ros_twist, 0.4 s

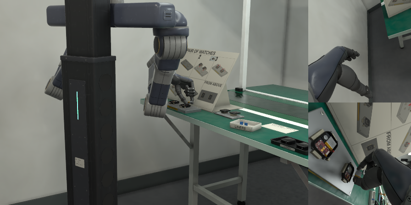R 447 -73 42, -24 -53 -81, 91 -41 0, 8, tips 15 30 125, 16 62 126, 6 44 70, -10 41 62, -21 40 56. L 376 419 140, 0 0 -100, -100 0 0, 96, tips 15 12 123, 21 -106 124, 4 -106 125, -13 -107 122, -28 -104 102. Base. Camera -1082 -975 411, 79 57 -21, 58 -81 0

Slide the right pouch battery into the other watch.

right_twist: {linear: {x: 0.007, y: 0.017, z: -0.003}, angular: {x: 0.43, y: -0.19, z: -0.01}}
right_gripper: {position: 0.000}
right_thumb: {thumb_x: 0.000, thumb_y: 0.000, thumb_z: 0.000}
right_index: {index_x: 0.000, index_y: 0.000, index_z: 0.000}
right_middle: {middle_x: 0.000, middle_y: 0.000, middle_z: 0.000}
right_ring: {ring_x: 0.000, ring_y: 0.000, ring_z: 0.000}
right_little: {little_x: 0.000, little_y: 0.000, little_z: 0.000}
left_twist: {linear: {x: 0.000, y: 0.000, z: 0.000}, angular: {x: 0.00, y: 0.00, z: 0.00}}
left_gripper: {position: 0.096}
left_thumb: {thumb_x: 0.000, thumb_y: 0.000, thumb_z: 0.000}
left_index: {index_x: 0.000, index_y: 0.000, index_z: 0.000}
left_middle: {middle_x: 0.000, middle_y: 0.000, middle_z: 0.000}
left_ring: {ring_x: 0.000, ring_y: 0.000, ring_z: 0.000}
left_little: {little_x: 0.000, little_y: 0.000, little_z: 0.000}
cmd_vel: {linear: {x: 0.000, y: 0.000}, angular: {z: 0.000}}
